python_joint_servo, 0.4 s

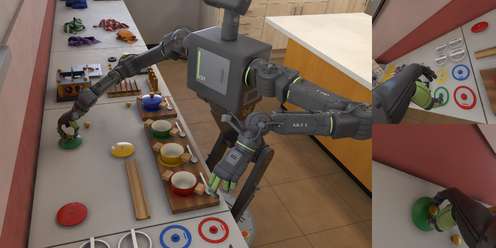R joints 31 53 -41 88 24 -76 77, 510 -443 41, -2 0 -100, 65 -76 -1, 30, tips 15 25 124, 24 70 125, 6 70 125, -10 42 57, -22 42 52. L joints 70 91 -72 135 60 -62 51, 386 335 230, 0 1 -100, -100 0 0, 52, tips 15 -13 124, 24 -81 126, 6 -80 125, -10 -40 66, -22 -39 60. Torso joints 459. Base. Camera 969 758 936, -58 -59 -56, -73 68 4
right.servo_j([0.543, 0.926, -0.720, 1.535, 0.411, -1.323, 1.341])
right.gripper.move(0.030)
right.move_thumb(0.015, 0.025, 0.124)
right.move_index(0.024, 0.070, 0.125)
right.move_middle(0.006, 0.070, 0.125)
right.move_ring(-0.010, 0.042, 0.057)
right.move_little(-0.022, 0.042, 0.052)
left.servo_j([1.215, 1.588, -1.263, 2.348, 1.052, -1.091, 0.891])
left.gripper.move(0.052)
left.move_thumb(0.015, -0.013, 0.124)
left.move_index(0.024, -0.081, 0.126)
left.move_middle(0.006, -0.080, 0.125)
left.move_ring(-0.010, -0.040, 0.066)
left.move_little(-0.022, -0.039, 0.060)
torso.move(0.459)
base.move(0.000, 0.000, 0.000)

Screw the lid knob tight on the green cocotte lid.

right.servo_j([0.570, 1.133, -0.859, 1.503, 0.864, -0.765, 0.587])
right.gripper.move(0.033)
right.move_thumb(0.015, 0.023, 0.124)
right.move_index(0.024, 0.071, 0.125)
right.move_ring(-0.010, 0.040, 0.065)
right.move_little(-0.022, 0.040, 0.057)
left.servo_j([1.215, 1.585, -1.263, 2.345, 1.051, -1.092, 0.891])
left.move_little(-0.021, -0.039, 0.060)
